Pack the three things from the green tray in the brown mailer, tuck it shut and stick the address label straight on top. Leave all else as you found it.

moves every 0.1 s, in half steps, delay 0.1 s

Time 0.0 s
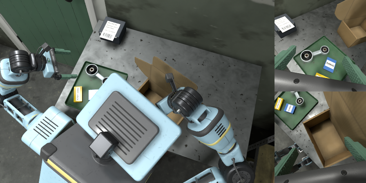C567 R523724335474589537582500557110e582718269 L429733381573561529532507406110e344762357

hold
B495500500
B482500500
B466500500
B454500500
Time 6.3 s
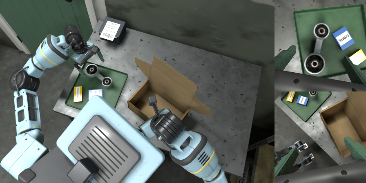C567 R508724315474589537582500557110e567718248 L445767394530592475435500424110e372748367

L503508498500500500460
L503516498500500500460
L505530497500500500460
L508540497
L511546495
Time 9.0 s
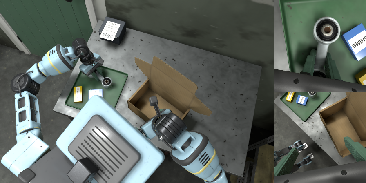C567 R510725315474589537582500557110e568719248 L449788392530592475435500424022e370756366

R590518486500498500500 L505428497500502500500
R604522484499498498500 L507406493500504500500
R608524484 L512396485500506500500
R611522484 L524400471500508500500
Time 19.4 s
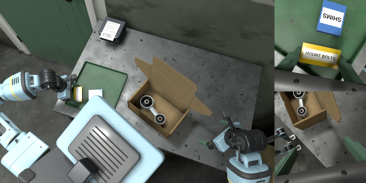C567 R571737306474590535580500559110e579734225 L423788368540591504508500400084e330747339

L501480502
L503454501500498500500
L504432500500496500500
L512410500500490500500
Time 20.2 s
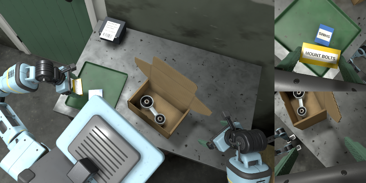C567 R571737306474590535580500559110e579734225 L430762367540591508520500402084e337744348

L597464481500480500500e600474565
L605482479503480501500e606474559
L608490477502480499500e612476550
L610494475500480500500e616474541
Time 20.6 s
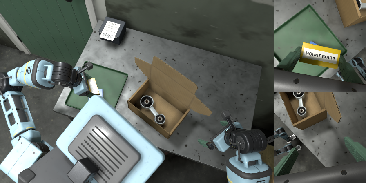C567 R571738306474590535580500559110e579734225 L451755363538591514534500406084e358739361

L609498474500480500500e618472530
L609498474502480499500
L609498474502480499500
L609498474501480497500
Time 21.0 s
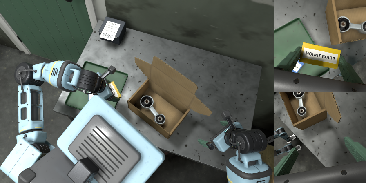C567 R571737306474590535580500559110e579735225 L474754357535592519548500412084e384733368

L609498474501480497500
L609498474502480499500
L607500475500482500500e612476472
L609500474500482500500e609474462
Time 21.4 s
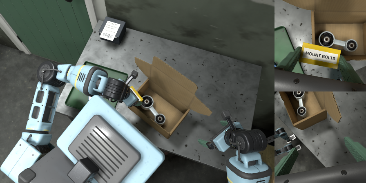C567 R571737306474590535580500559110e579735225 L498754351532592525560500420084e410728367

L608502472502480499500
L608508472502480499500
L603512475501482497500
L587520480501484497500
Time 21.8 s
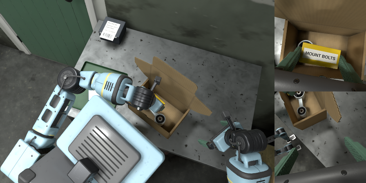C567 R571737306474590535580500559110e579735225 L521755345528592529571501430084e433724357

L564522485501488497500
L538516493500492500500
L515508498
L503504501
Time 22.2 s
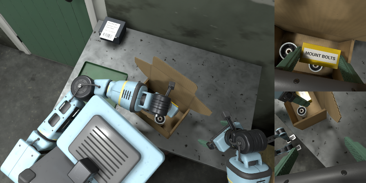C567 R571737306474590535580500559110e579735225 L533759343525591531577500436084e447725348

hold
hold
hold
L501512502
L504530502
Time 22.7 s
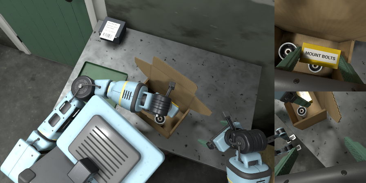C567 R571737306474590535580500559110e579735225 L534759343526591531577500436084e448726348

L507554503
L509572504
L508580505
L507578503
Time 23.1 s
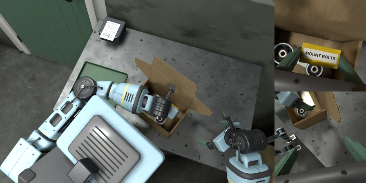C567 R571737306474590535580500559110e579735225 L535770343525591531577500436084e448731349

L504566502
L503554501
L501538502
L500526500
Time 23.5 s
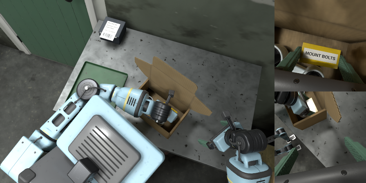C567 R571737306474590535580500559110e579735225 L536785344526591531577500436084e449739350

L500512500
L500508500499500498510
hold
L500500500500500500500
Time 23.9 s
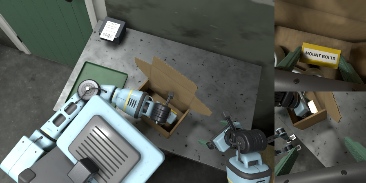C567 R571737306474590535580500559110e579735225 L536789344526591531577500436088e449741351

hold
hold
hold
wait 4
L497492499
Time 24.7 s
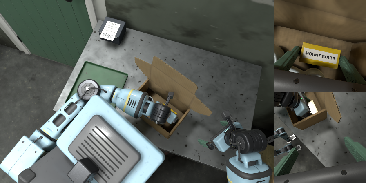C567 R571737306474590535580500559110e579735225 L536788344526591531577500436094e449741350

L497478499
L498454497
L497430495
L494408494500496500500
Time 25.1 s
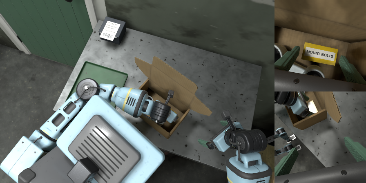C567 R571737306474590535580500559110e579735225 L536782344526591531577500436094e448739350

L488398496500492500500
L471402499503486501500
L451416509503482501500
L426440518502480499500
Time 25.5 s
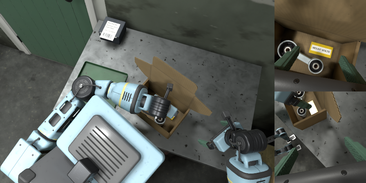C567 R571737306474590535580500559110e579735225 L531761343524591534581500442094e447728349

L406464524500478500497
L393480530502476499500e417468541
L387492531503476501500e408464537
L387498531501478502500e406478535
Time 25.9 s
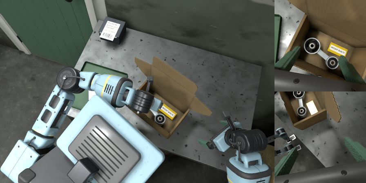C567 R571737306474590535580500559110e579734225 L511753348519590539590500456091e434721356

L387502531501478502500e407492533
L387502531500476500500
L386504529500476500500
L386504529501478502500e399488512
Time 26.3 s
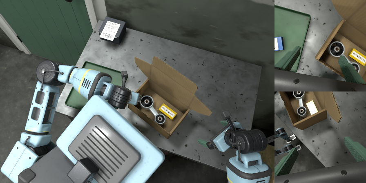C567 R571738306474590535580500559110e579735225 L487753355513590542596500472091e414718363

L385506528501478502500e396486504
L386508525501476502500e398500503
L391514522500476500500
L400534518500476500500
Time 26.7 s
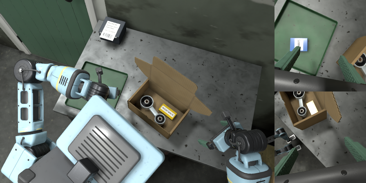C567 R571737306474590535580500559110e579734225 L462755360505589544599500488091e392717365

L418554512501478502500
L443562507501482502500
L467558504500486500500
L485542502500490500500
